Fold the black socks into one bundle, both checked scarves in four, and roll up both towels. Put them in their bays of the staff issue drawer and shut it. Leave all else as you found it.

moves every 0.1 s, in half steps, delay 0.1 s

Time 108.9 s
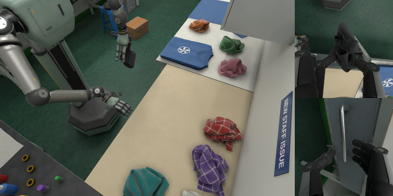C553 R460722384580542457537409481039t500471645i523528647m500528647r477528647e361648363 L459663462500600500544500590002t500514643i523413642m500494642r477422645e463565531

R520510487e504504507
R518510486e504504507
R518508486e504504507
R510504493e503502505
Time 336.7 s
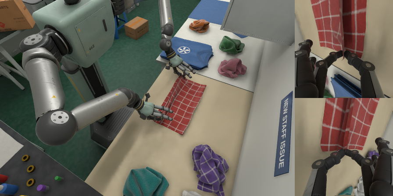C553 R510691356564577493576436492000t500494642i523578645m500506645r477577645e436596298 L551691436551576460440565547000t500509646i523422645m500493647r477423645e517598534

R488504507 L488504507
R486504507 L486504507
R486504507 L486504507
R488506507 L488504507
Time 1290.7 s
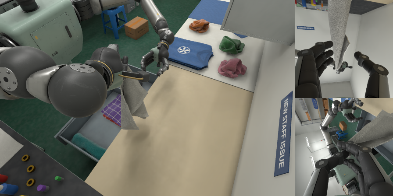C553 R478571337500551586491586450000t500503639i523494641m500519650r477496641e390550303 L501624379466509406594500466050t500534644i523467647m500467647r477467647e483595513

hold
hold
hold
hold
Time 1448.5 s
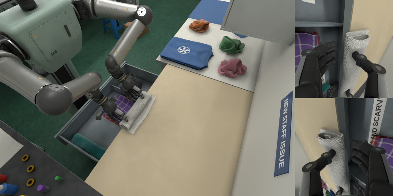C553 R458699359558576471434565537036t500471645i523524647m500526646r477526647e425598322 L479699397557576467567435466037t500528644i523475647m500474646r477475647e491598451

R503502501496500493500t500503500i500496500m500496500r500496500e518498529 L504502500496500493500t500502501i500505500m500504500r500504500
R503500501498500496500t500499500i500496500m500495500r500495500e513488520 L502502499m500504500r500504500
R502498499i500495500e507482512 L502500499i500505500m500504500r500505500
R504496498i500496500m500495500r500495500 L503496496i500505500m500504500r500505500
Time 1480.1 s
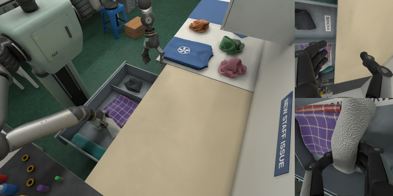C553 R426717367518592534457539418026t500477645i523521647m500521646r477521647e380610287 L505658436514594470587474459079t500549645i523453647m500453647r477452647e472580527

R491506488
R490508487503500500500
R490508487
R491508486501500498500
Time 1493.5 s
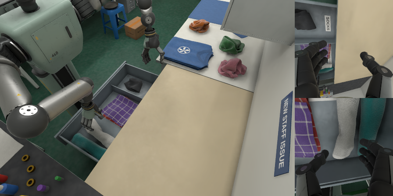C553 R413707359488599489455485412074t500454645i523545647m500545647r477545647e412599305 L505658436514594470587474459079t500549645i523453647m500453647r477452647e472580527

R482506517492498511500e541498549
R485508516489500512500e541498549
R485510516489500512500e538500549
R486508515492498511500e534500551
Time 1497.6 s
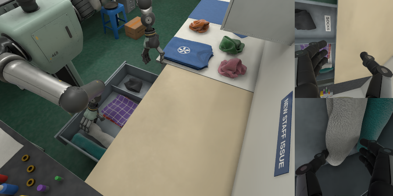C553 R398728363465588467465455418074t500454645i523545647m500545647r477545647e429615334 L505658436514594470587474459079t500549645i523453647m500453647r477452647e472580527

R492500491
R492500491
R493500490
R493500490
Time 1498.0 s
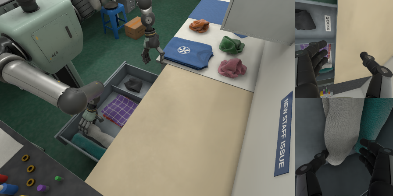C553 R397728361465588467465455418074t500454645i523545647m500545647r477545647e428615332 L505658436514594470587474459079t500549645i523453647m500453647r477452647e472580527

R493500490
R490500490
R492498491
R495498494
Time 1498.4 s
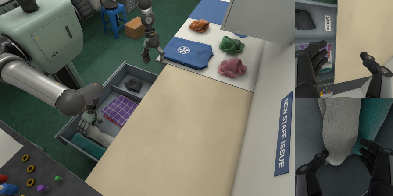C553 R395728359465588467465455418074t500454645i523545647m500545647r477545647e427615330 L505658436514594470587474459079t500549645i523453647m500453647r477452647e472580527

R497500498
hold
hold
R497498498
R495500494
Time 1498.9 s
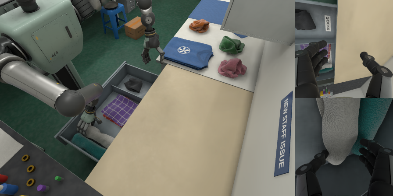C553 R395728358465588467465455418074t500454645i523545647m500545647r477545647e427615330 L505659436514594470587474459079t500549645i523453647m500453647r477452647e472580527

R494500491
R494500491
hold
hold
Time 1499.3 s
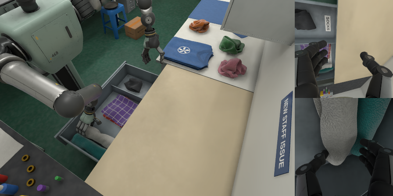C553 R394728357465588467465455418074t500454645i523545647m500545647r477545647e426614329 L505658436514594470588474459079t500549645i523453647m500453647r477452647e472580527

hold
R502498507
R506498512
R507496513
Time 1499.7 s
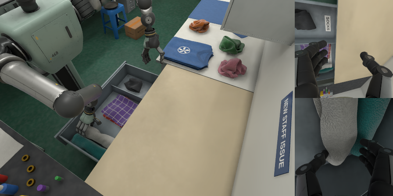C553 R395728357465588467465455418074t500454645i523545647m500545647r477545647e427614329 L505658436514594470587474459079t500549645i523453647m500453647r477452647e472580527

R506494512
R506494509
R504494508
R502494507
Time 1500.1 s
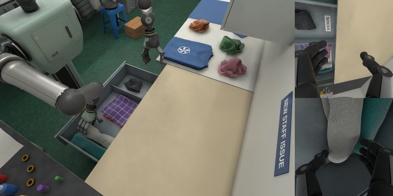C553 R396727360465588467465455418074t500454645i523545647m500545647r477545647e428614331 L505659436514594470588474459079t500549645i523453647m500453647r477452647e472580527

R502492504
R502490501
R500488503
R500488503
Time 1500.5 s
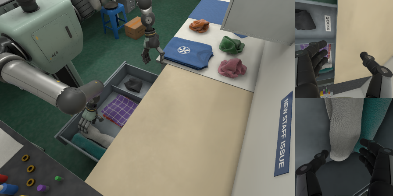C553 R397726361465588467465455418074t500454645i523545647m500545647r477545647e428613332 L505658436514594470587474459079t500549645i523453647m500453647r477452647e472580527

R502486501
R502484501
R502482501
R502482501
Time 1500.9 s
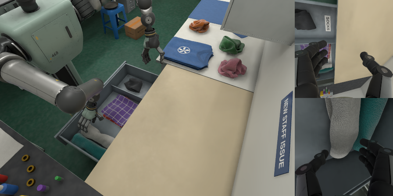C553 R398723361465588467465455418074t500454645i523545647m500545647r477545647e429611332 L505658436514594470587474459079t500549645i523453647m500453647r477452647e472580527

R500480500
R500478500
R501480498
R500488500
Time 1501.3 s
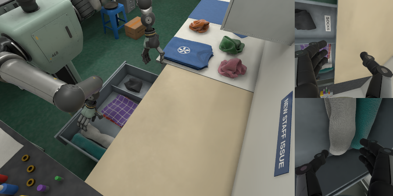C553 R399718362465588467465455418074t500454645i523545647m500545647r477545647e429608331 L505658436514594470587474459079t500549645i523453647m500453647r477452647e472580527

hold
hold
hold
R505476494505504494500e493472480
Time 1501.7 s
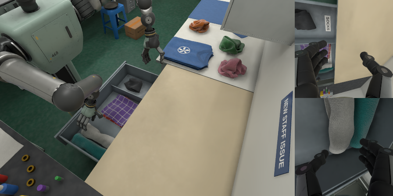C553 R399717362465588467465455418074t500454645i523545647m500545647r477545647e429607331 L505659436514594470587474459079t500549645i523453647m500453647r477452647e472580527

R511452488508508489500e484444458
R513446487508510486500
R513450487508512486500
R517450485508512486500
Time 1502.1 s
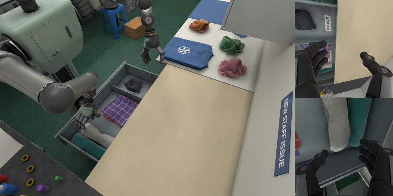C553 R401708360471592473457462418074t500454645i523545647m500545647r477545647e426598324 L505658436514594470587474459079t500549645i523453647m500453647r477452647e472580527

R517452485508510486500
R518454483508510486500
R516458482508512489500
R517460481506518489500
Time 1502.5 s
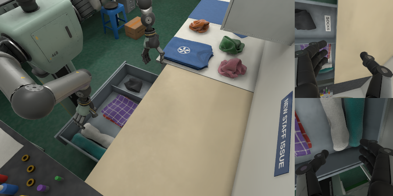C553 R406698357478596481446472420074t500454645i523545647m500545647r477545647e418587313 L505659436514594470587474459079t500549645i523453647m500453647r477452647e472580527

R519462479504526488500
R520462477504528488500
R519464475506528489500
R521466473506528489500
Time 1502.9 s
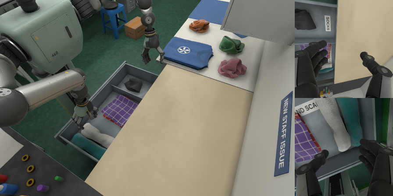C553 R410689352484598488430480431074t500454645i523545647m500545647r477545647e407579303 L505659436514594470587474459079t500549645i523453647m500453647r477452647e472580527

R522468471504528488500
R521468469504528488500e445476473
R521470469504530488500
R521472469504528488500
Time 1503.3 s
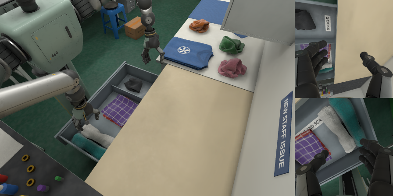C553 R416683346491599495416489447074t500454645i523545647m500545647r477545647e395574295 L505659436514594470587474459079t500549645i523453647m500453647r477452647e472580527

R521472469506528489500
R521472469506528489500
R520474470503528490500
R522476471503530490500
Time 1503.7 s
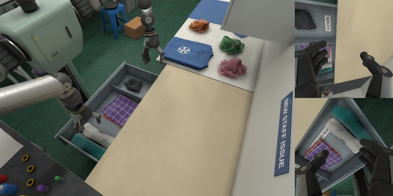C553 R421677340499600500406498467074t500454645i523545647m500545647r477545647e382572289 L505658436514594470587474459079t500549645i523453647m500453647r477452647e472580527

R521476473506532489500
R519476472506532489500
R517478471506532489500
R517480471506534489500
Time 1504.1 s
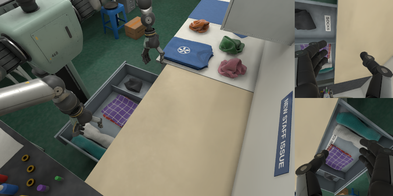C553 R427672334507600503401507490074t500454645i523545647m500545647r477545647e372572286 L505658436514594470587474459079t500549645i523453647m500453647r477452647e472580527

R519480472506534489500e466496495
R520478470506534489500e470496497
R519480469504532491500e472504494
R519480469506534489500
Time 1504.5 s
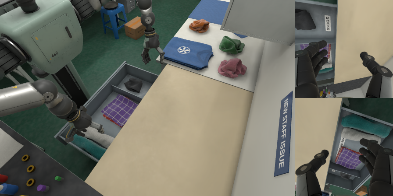C553 R432667327515599504402514516074t500454645i523545647m500545647r477545647e364572284 L505658436514594470587474459079t500549645i523453647m500453647r477452647e472580527

R519482469506534489500
R519484469506534489500
R519484472504530491500
R511490483502518494500
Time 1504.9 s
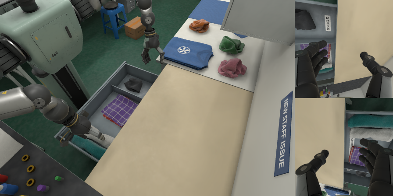C553 R436664320523597504411520541074t500454645i523545647m500545647r477545647e358574283 L505658436514594470587474459079t500549645i523453647m500453647r477452647e472580527

R501496496501506498500
hold
hold
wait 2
B497500500
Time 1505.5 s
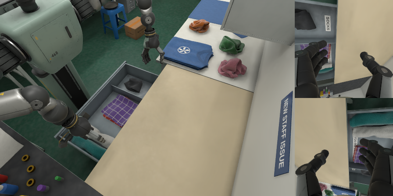C553 R437663319525597503413521545074t500454645i523545647m500545647r477545647e356575283 L505658436514594470587474459079t500549645i523453647m500453647r477452647e472580527

B487500500
B473500500
B460500500
B450500500
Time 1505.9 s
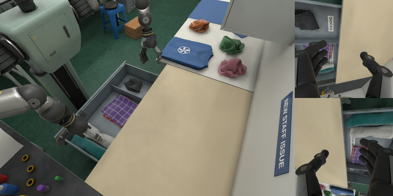C553 R431664322524597503413520545074t500454645i523545647m500545647r477545647e351575286 L499659439513595470588475459079t500549645i523453647m500453647r477452647e467580530

B442500500
B439500500
B439500500
B444500499
